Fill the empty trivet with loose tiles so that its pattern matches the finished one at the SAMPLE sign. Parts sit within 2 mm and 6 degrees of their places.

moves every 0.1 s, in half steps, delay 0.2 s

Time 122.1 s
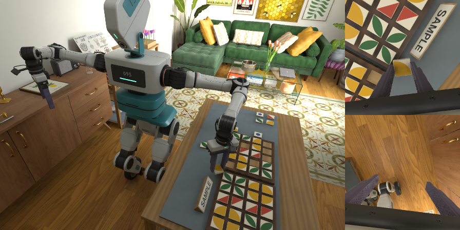C535 R334649484500600500434500575128e323602556 L561690415499600500401499484044e586617488

L561512550501558498500e495502562
L541512532501540498500e496502537
L521510516500522500500
L506508506
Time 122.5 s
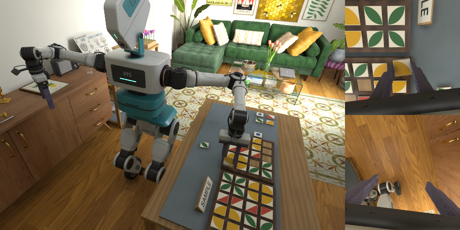C535 R334649484500600500434500575128e323603556 L575693427500600500405500532044e585617502

hold
hold
hold
L500510500
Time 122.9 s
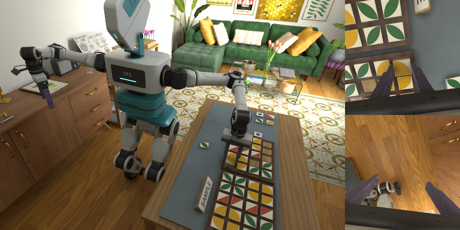C535 R334649484500600500434500575128e323603556 L577694428500600500407500537044e585617503

L500518500
L500520500
L500518500
L500514500
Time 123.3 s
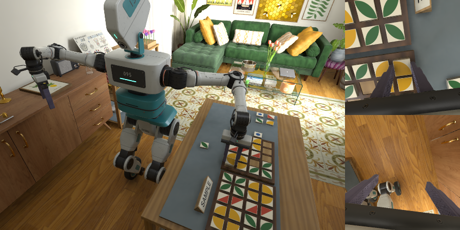C535 R334649484500600500434500575128e323603556 L577697428500600500407500537044e585617502

L500510500
hold
L500502500
hold
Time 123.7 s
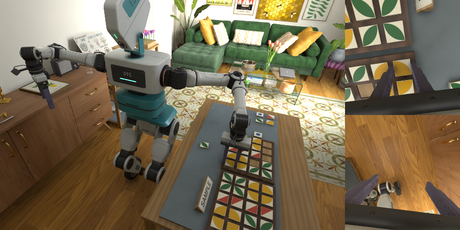C535 R334649484500600500434500575128e323603556 L577699428500600500407500537044e585617502

hold
L500502500500500500510
L500502500500500500503
hold
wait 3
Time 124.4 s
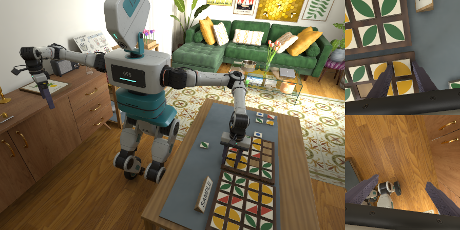C535 R334649484500600500434500575128e323603556 L576699428500600500407500537054e585617502

hold
hold
hold
hold
hold
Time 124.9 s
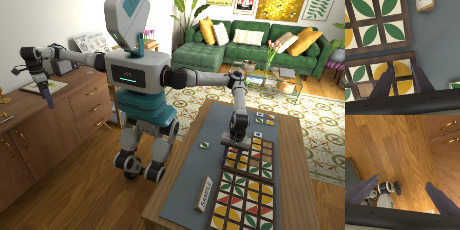C535 R334649484500600500434500575128e323603556 L577700428500600500407500537047e585617502

L500486500
L500472500e499504506
L500460500
L500454500
L499462502
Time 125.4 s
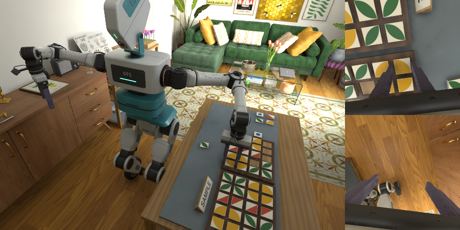C535 R334649484500600500434500575128e323603556 L577694428500600500407500537047e585617503

L499476502
L500488500
hold
hold
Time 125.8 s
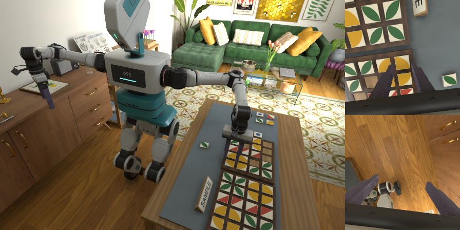C535 R334649484500600500434500575128e323603556 L577688429500600500407500537047e585616503

hold
B496500501
B485500505
B469500510
B456499514
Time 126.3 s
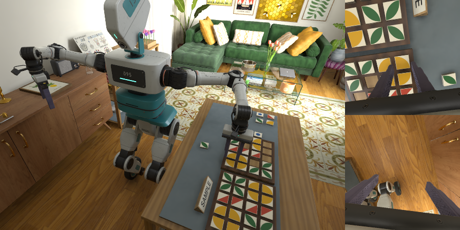C535 R335649486501600500433500574128e324603557 L578688431500600500407500537047e586616506

B449499515
B449499515
B456500513
B469500510
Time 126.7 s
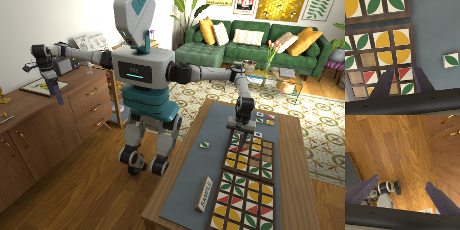C535 R345649500500600500430500571128e330603570 L590688456500600500405500533047e595616531

B486500505
B498500508
B502500522
R501500498 L502502501 B502500540
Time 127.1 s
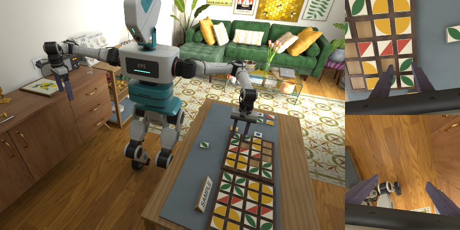C535 R349649506500600500429500570128e333603575 L595688467500600500405500531047e598616542

R503498499 B500500554
L501500503 B500500561
L501500503 B499500563
B499500558
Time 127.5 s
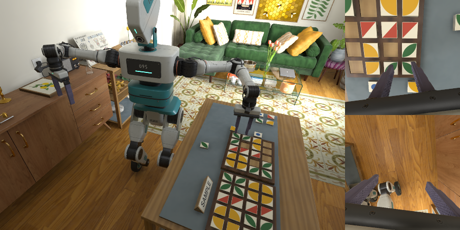C535 R358649487500600500419500558128e331602553 L607688487500600500401500516047e598616561

B500500546
B500500530
L499498497 B500500513
R498500503 L499498497
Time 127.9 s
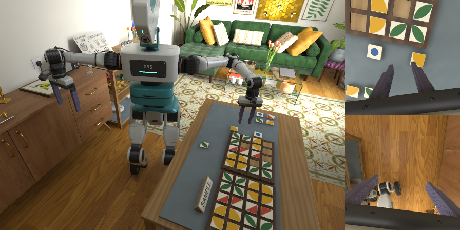C535 R369649472500600500412500547128e333602534 L615688506500600500400500502047e596616580

L499500497
hold
hold
hold
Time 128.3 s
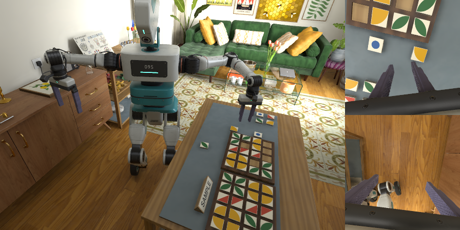C535 R369649471500600500411500546128e333603534 L615688507500600500400500501047e596616580

L494502499500504500508
L484508496500512500500
L465518492500526500500
L451526489500538500500
L448528487500542500500e504502493
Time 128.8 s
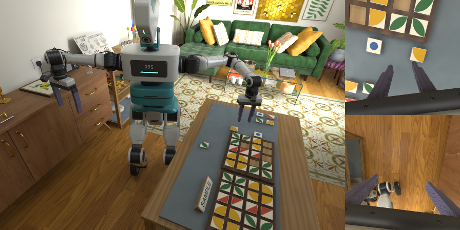C535 R369649471500600500411500546128e333603534 L613689507500600500400500508055e596616580

L452528487500538500500e505506491
L468520491500524500500e504504493
L483510497499512502500e501498498
L494502499
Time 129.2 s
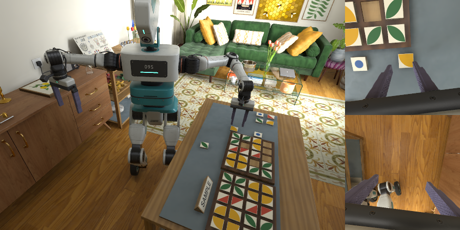C535 R369649471500600500411500546128e333603534 L602696504501600500407500537055e597616578

hold
L500500500500500500500
hold
L500502500
L500512500
L500524500
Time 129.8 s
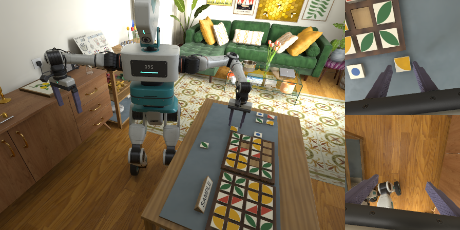C535 R369649471500600500411500546128e333603534 L601696504500600500408500539055e597616578

L500528500
L500524500500500500486
L500514500
L500506500
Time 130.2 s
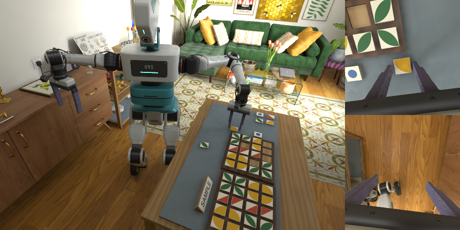C535 R369649471500600500411500546128e333603534 L601701504500600500408500539055e598615577

L500502500
hold
hold
hold
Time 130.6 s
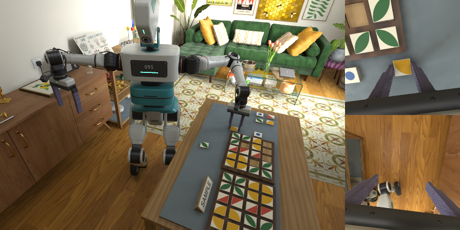C535 R369649471500600500411500546128e333603534 L601702504500600500408500539044e598615576

L500500500500500500496
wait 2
L500490500
L500478500
L500466500e495506509
L503456495500504500500
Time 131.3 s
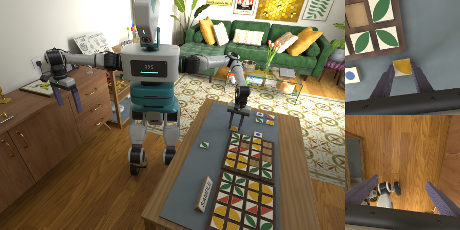C535 R369649471500600500411500546128e333603534 L601700504500600500408500539044e598615577

L512462479500518500500
L523474463500534500500
L539486439501552498500
L550494423501566498500e531498424
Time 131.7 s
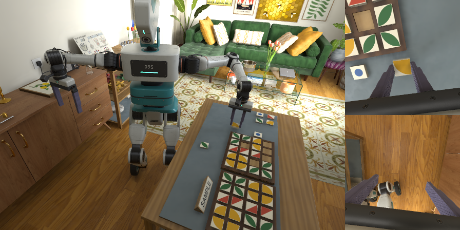C535 R369649471500600500411500546128e333603534 L604692499500600500414500551044e599615574

L554500416500574500500e529498411
L557500415498576499500e523496410
L556500412498576499500e517494409
L556500412499576497500
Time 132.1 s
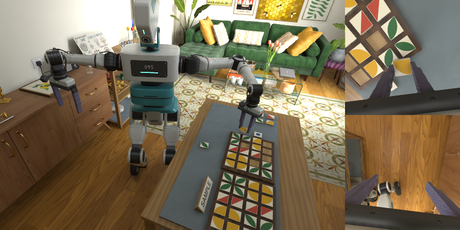C535 R369649471500600500411500546128e333603534 L615692482499600501452499588044e606614555

L557500415499576497500
L556500417497576498500
L550504423497568498500
L543508435499558497500
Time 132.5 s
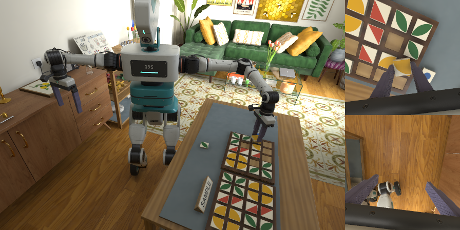C535 R369649471500600500411500546128e333603534 L626692466499600501500499600044e607612534

L529510457499538497500
L516510479499520497500
L508506493
L503502499
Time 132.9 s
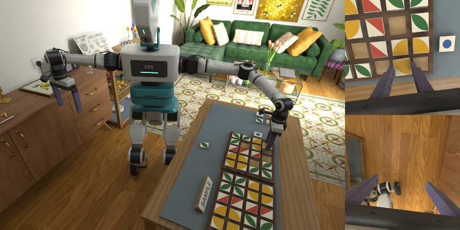C535 R369649471500600500411500546128e333603534 L634694453500600500537500593044e605612521

hold
hold
hold
L502510501
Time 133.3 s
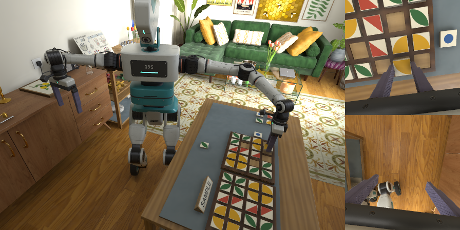C535 R369649471500600500411500546128e333603534 L634694453500600500537500593044e605612521

L502518501
L502520501
L500518500
L500514500
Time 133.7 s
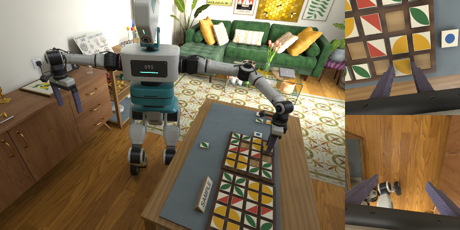C535 R369649471500600500411500546128e333603534 L634697453500600500537500593044e605613520

L500510500
hold
L500502500
hold
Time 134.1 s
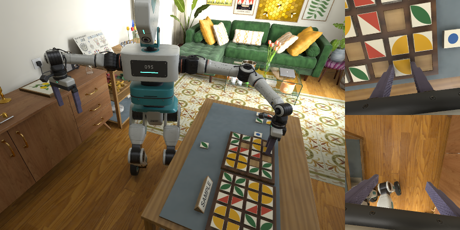C535 R369649471500600500411500546128e333603534 L634699453500600500537500593044e605613520

hold
L500500500500500500510
L500500500500500500503
hold
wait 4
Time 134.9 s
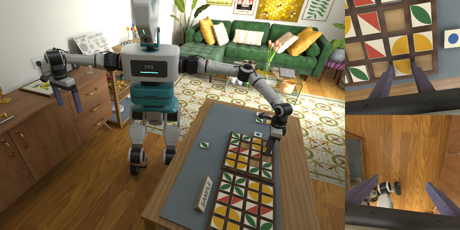C535 R369649471500600500411500546128e333603534 L634699453500600500537500593047e605613520

L500492500
L500484500
L502476501500498500500
L503472506500496500508
L512478527500484500500
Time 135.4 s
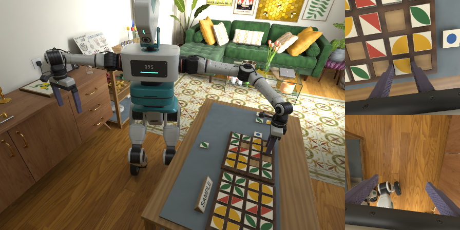C535 R369649471500600500411500546128e333603534 L635696453500600500537500593047e605613521

L524488552500468500500
L537496585500448500500
L548500607499434502500
L553500619499428502500
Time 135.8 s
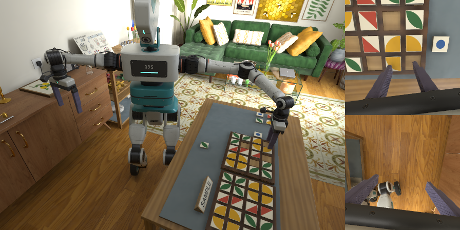C535 R369649471500600500411500546128e333603534 L639693464501600500514500599055e607612531

Re500498500 L554500620500428500500e498510586
L554502620502428501500
L553506619501426503500
L553508622502426501500
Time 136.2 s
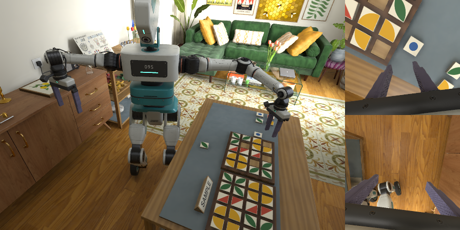C535 R369649471500600500411500546128e333602534 L651693490500600499460500592055e607614550

L552508616501430498500e489508553
L546510602501440498500
L537512581500452500500
L525508550500468500500
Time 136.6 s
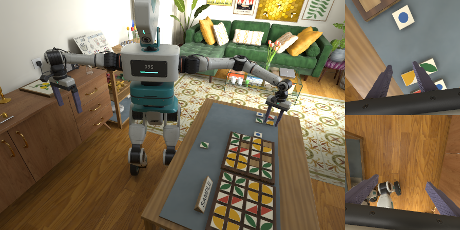C535 R369649471500600500411500546128e333602534 L663695517500600500417500556055e604615562

L511504525500484500500
L504500509
L501500503
hold
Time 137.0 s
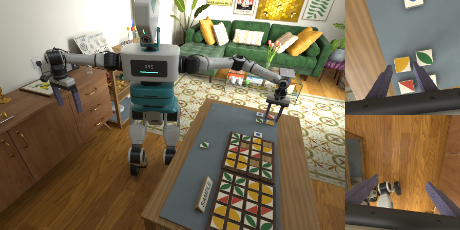C535 R369649471500600500411500546128e333602534 L665696522500600499411500546055e604615563

hold
L500512500
L499524497
L499528497
L500524500500500500486
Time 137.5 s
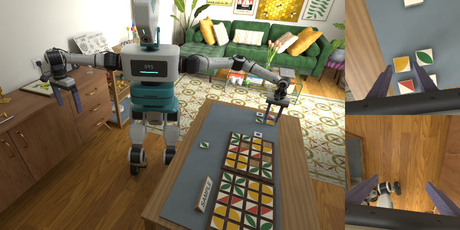C535 R369649471500600500411500546128e333602534 L665699522500600500411500546055e604615563

L502514501
L500506500
hold
hold
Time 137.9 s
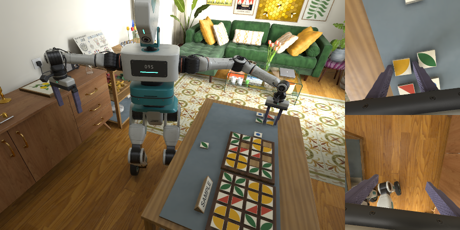C535 R369649471500600500411500546128e333602534 L665702523500600500411500546047e604616562

hold
hold
L501500498500500500496
hold
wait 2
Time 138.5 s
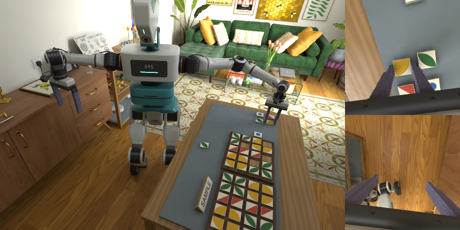C535 R369649471500600500411500546128e333602534 L665702522500600500411500546044e604616561

L500490500
L500478500
L497466501e500498509
L496456495500504500500e500496509
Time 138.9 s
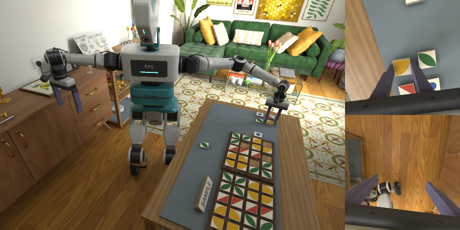C535 R369649471500600500411500546128e333602534 L665700522500600500411500546044e604615562

L489460475500520500500e498494503
L475472450503540499500e505494487
L462488417502562501500
L453496396500578500500
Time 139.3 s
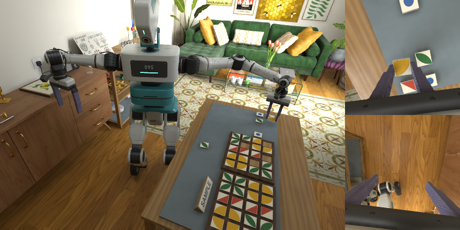C535 R369648471500600500411500546128e333603534 L663692517500600500419500559044e604614563

L447500386500586500500
L445500385500588500500
L445500385499588502500
L448500388499586502500
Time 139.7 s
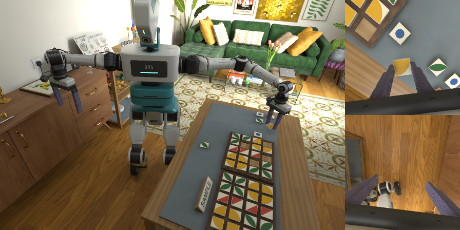C535 R369649471500600500411500546128e333603534 L650692490500600501478500598044e607613552

L452504397500576500500
L459508413498564499500
L474508444497544501500
L488508473499522502500
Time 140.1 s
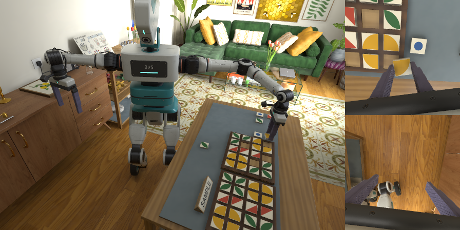C535 R369649471500600500411500546128e333603534 L641693469500600500531500595044e607612536

L497506489500508500500
L499504497
hold
hold
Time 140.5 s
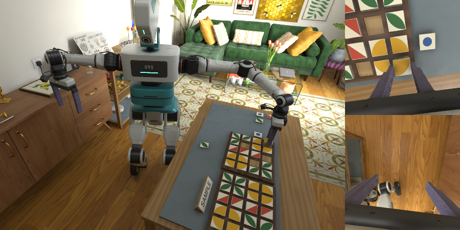C535 R369649471500600500411500546128e333603534 L640694467500600500537500593044e607613533

hold
L503508499
L503516499
L501520498
L500518500
